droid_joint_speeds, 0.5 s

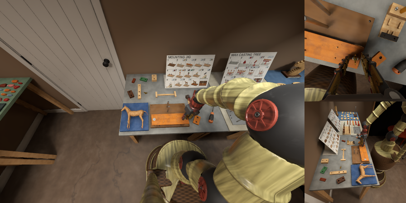R joints 13 -15 35 126 -1 34 147, 347 -75 72, 0 -1 -100, 35 -94 1, 43. Torso joints 175. Base. Head 0 58. Camera 42 191 802, 52 0 -85, 0 -100 0

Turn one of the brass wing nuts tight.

[0.00, 0.01, -0.01, 0.00, 0.00, 0.00, -2.01, 0.65, 0.000, 0.000, 0.000, 0.000, 0.00, 0.00]
